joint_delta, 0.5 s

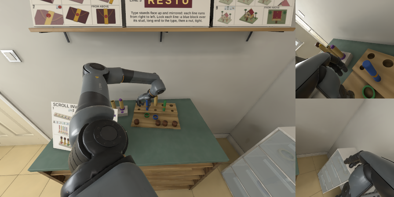R joints 74 83 -41 124 81 -89 59, 543 -205 431, 0 0 -100, 100 0 0, 96, tips 17 -13 122, 29 106 123, 6 107 125, -18 107 121. L joints 60 95 -77 89 -108 95 -49, 437 539 134, -1 1 -100, 51 -86 -1, 50, tips 16 -14 123, 27 -80 124, 6 -80 125, -13 -40 66. Torso joints 666. Base. Head 52 37. Camera 104 69 635, 49 63 -60, 79 -62 0

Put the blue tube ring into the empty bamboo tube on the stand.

R500501500502500500502500 L531319473389494526584499t500500500i500500500m500500500r500500500 T501 B500500500
